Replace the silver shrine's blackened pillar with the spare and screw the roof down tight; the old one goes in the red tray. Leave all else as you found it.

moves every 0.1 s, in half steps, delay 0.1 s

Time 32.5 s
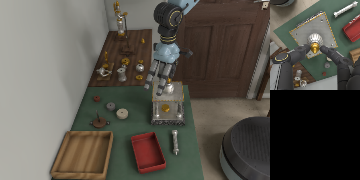C538 R522650452500600500444500417023t500476676i530625657m500522678r470625657e612528502

R501500501500418500500t500503499m500496499
R501500501500406500500t500506497i500496503m500490496r500496503
R501502501500404500500t500510496i500493506m500485494r500493506
R501500501500402500500i500493506m500484494r500493506
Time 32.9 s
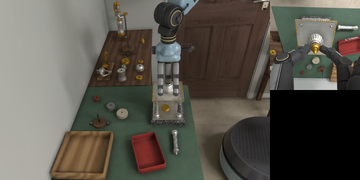C538 R523650452500600500498500400021t500477676i530622659m500522678r470623659e610530508

R503500500500402500500t500510497i500492506r500492506
R501500501500402500500i500492506r500492506
R501500501501402499500i500492506r500492506
R503500503501402499500i500492505r500492505
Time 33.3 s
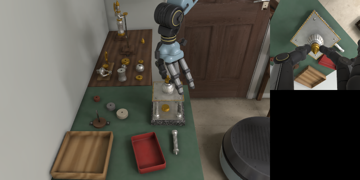C538 R523650452500600500563500422020t500478676i530613666m500521678r470613666e607534516

R503502503500402500500i500492505r500492505
R503502503500402500500i500492505r500492505
R503502503500404500500i500492504r500492505
R503502503501406499500
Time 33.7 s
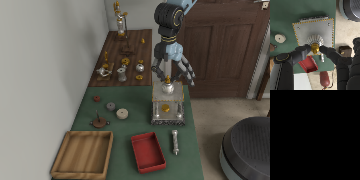C538 R523650452500600500598500482020t500477676i530604672m500521678r470604672e604540524

R504502504501406499500
R501502504501406499500i500495502
R502502506501406499500
R501504504500408497500
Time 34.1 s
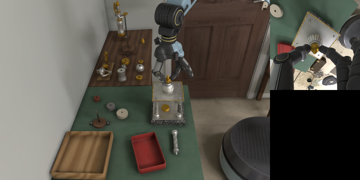C538 R523650452500600500588500547020t500477676i530597675m500520678r470600675e600547530

R501504504499408499500
R501504504500406500500
R501504504500406500500
R501504504501406499500
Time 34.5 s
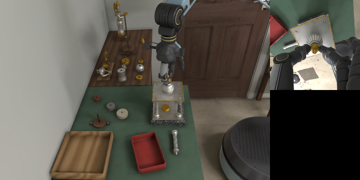C538 R523650452499600499539501592020t500476676i530595676m500520678r470599675e597554537

R501504504501408499500
R501504504501410499500
R501504504501410499500
R501506504501410499500
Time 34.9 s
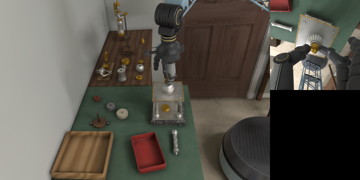C538 R523650452500600500483500599020t500476676i530595676m500520678r470599675e594562541

R500506503501410499500
R500504503500410500500
R500506503500410500500
R500504503501426499500
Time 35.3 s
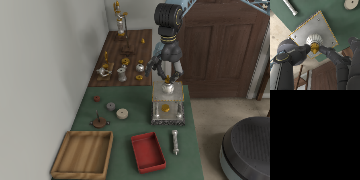C538 R523650452500600499422500562020t500476676i530595676m500520678r470599675e591569544

R500500503501460499500
hold
R503500503
hold
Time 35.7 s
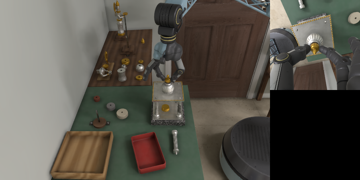C538 R522650452500600499408500539020t500476676i530595676m500520678r470599675e590573546

hold
R501500501
R501496501t500510497m500488496
R501486501
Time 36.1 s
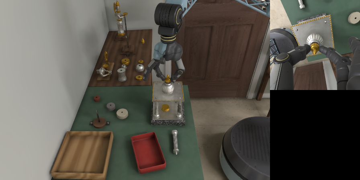C538 R523650452500600500408500540020t500476676i530595676m500520678r470599675e590573546

R500476503m500489496
R489464502500504500500t500509497
R471462504500510500500
R443490508500518500500
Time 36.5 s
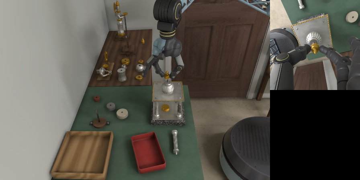C538 R521644452500600500409500541021t500477676i530595676m500521678r470599675e591571545

R420528515500524500500e471534470
R407556519500528500500e464550468
R408564517501530501500
R417572515501530501500
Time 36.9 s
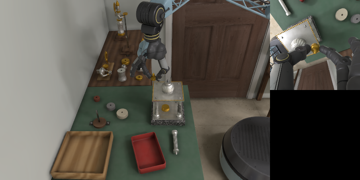C538 R505650456501600499418501557021t500477676i530595676m500521678r470599675e586576539

R426582513501530501500
R434590513500532503500
R443594511501532504500
R456602507501532504500
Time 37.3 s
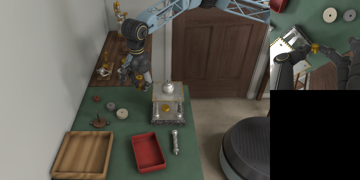C538 R490667458501600500432501573021t500477676i530595676m500521678r470599675e579587532

R467606505501528501500
R477604504500522503500
R487596503500514503500
R497578500
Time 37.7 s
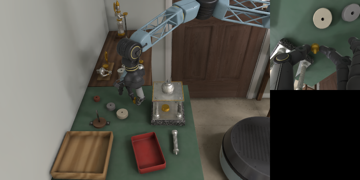C538 R483688459501600500446500584021t500477676i530595676m500521678r470599675e575599528

R500558500
R501530499
R500510500
hold
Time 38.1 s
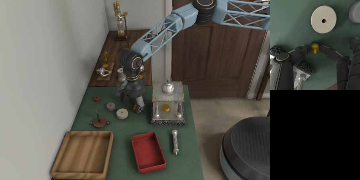C538 R483698459500600500447500585021t500477676i530595676m500521678r470599675e573605527

hold
R501502501
R500504500
R500508500
R500510500
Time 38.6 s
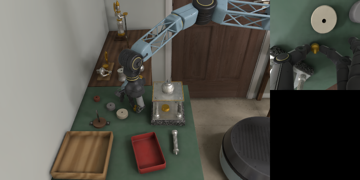C538 R483699459500600500447500585021t500477676i530595676m500521678r470599675e573605527

R503510500
R500510500
R500510500
R500498500
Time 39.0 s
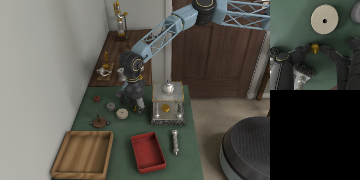C538 R483700459500600500447500585021t500477676i530595676m500521678r470599675e573606527

hold
hold
hold
hold
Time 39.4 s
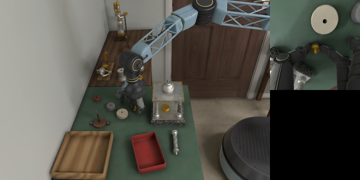C538 R483700459500600500447500585021t500478676i530595676m500522678r470599675e573606527

hold
Rt500504499m500493498
Rt500501500m500499500
R500496500t500499500m500501500
hold
R500496500t500499500m500501500
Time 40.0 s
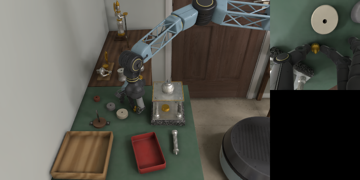C538 R483700459500600500447500585024t500476676i530595676m500523679r470599675e573606527

Rt500499500
R500494500t500495500i500502499m500504500r500502499
R501492501t500491500i500515492m500507500r500513492
R501484501t500488500i500517491m500510500r500515491
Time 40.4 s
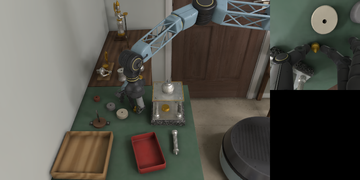C538 R483699459500600500447500585028t500474676i530596675m500525679r470600674e573606527

R501476501t500490500i500516490m500509500r500514491
R500452500i500515489r500511491
R500432500i500513490r500510491
R499424499r500509492
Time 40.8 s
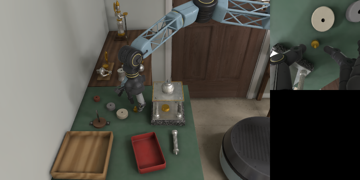C538 R483692459500600500447500585048t500464676i530616663m500535679r470616664e574603528

R500438500i500505496r500510491
R500464500i500502498
Rr500505496
Ri500501499r500505496
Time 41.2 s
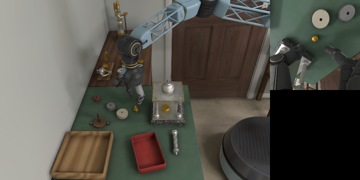C538 R483681459500600500447500585049t500463676i530624658m500535679r470622660e575596528

R500500500r500503497
Rt500499500r500500499
Rt500491503i500496504m500508502r500496504
Rt500474506i500485512m500522504r500487510
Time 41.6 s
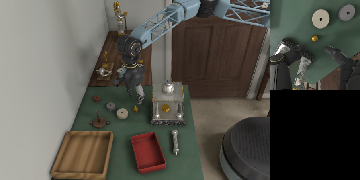C538 R483681459500600500447500585050t500462676i530624657m500536679r470622660e575596528

Rt500457503i500473518m500541502r500477515
Rt500454498i500473517m500542499r500477514
Rt500466494i500479511m500530496r500480510
Rt500481495m500519496r500488505
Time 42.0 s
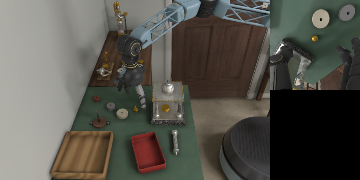C538 R483682459500600500447500585133t500421680i530599675m500577682r470599675e575596528

Rt500490496
Rt500495498
R501496499t500499499i500497500m500499499r500497500
R502480496500500503500t500504499i500494500m500494499r500494500
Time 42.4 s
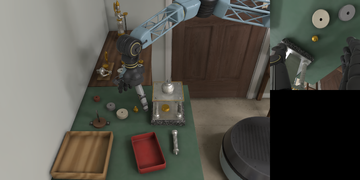C538 R483682459500600500447500585152t500408676i530591678m500591678r470591678e575596528

R501460492500500506500t500508500i500491500m500491500r500492500
R502430487498502510500t500510500i500490500m500491500r500491500
R505408485497502511500t500510500i500490500m500490500r500490500
R514392482496502514500t500509500i500490500m500490500r500489500
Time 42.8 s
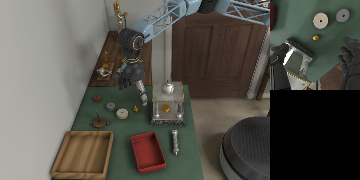C538 R483674458496600500448498585142t500416676i530582678m500581678r470582678e577591528

R521390481496502517500t500507500i500490500m500489500r500489500
R535394479496500520500t500506500i500489500m500489500r500489500
R552402483495500521500t500506500i500489500m500489500r500489500
R575416485495502521500t500507500i500489500m500489500r500489500
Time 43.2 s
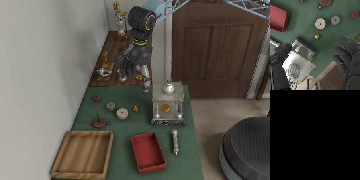C538 R488649453482598497449493586118t500426677i530567678m500567678r470567678e583576533

R594434489495502521500t500508499i500489500m500489500r500489500
R607460494496502520500t500509499i500489500m500489500r500488500
R612480497495500518500t500509499i500488500m500489500r500488500e573438561
R612496500495500515500t500509500i500495500m500495500r500495500e569448557
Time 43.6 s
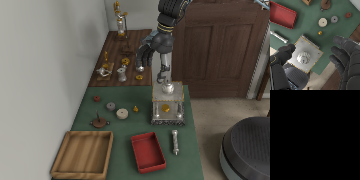C538 R508638451467594495452488587096t500434676i530554678m500554678r470554678e598559545

R608506501495500512500t500510500i500495500m500495500r500495500e564454545
R589508501497502511500t500511500i500497500m500497500e553462530
R565510501498502507500t500511500
R534506502499500501500t500501500i500498500m500498500r500498500
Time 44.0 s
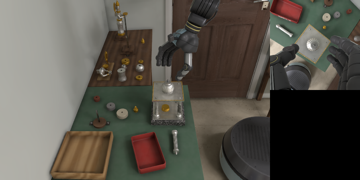C538 R528638451457590492454485588079t500445676i530548678m500548678r470548678e611548554

Rt500503500i500496500m500496500r500496500
Rt500502500i500499500m500499500r500499500
Rt500502500
R501500499500500500500t500505500i500498500m500499500r500499500
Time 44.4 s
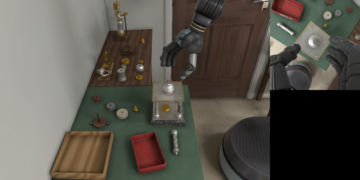C538 R530639451457590492454486588073t500449676i530546678m500546678r470545678e613547555

R500500500t500502500i500501500m500501500r500501500
R497506500t500502500
R493520498
R489540497
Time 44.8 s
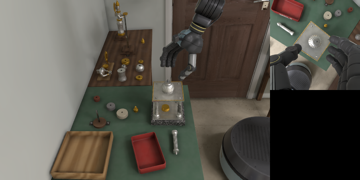C538 R530639451457590492454486588072t500451676i530546678m500546678r470546678e613547555

R485558498
R480566496
R480562496
R480552496
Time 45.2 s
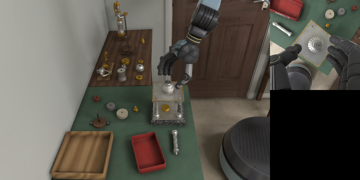C538 R527651450457590492454486588072t500451676i530546678m500546678r470546678e608552553

R485542498
R486534499
R489524499
R493514498
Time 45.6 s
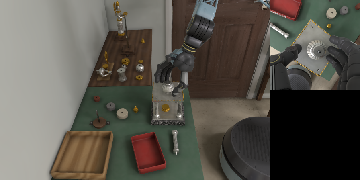C538 R523660450457590492454486588072t500451676i530546678m500546678r470546678e603557552

R497506500
R500502500
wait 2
R501502501501500501500t500503500i500496500m500496500r500496500
Rt500507500i500493500m500493500r500493500
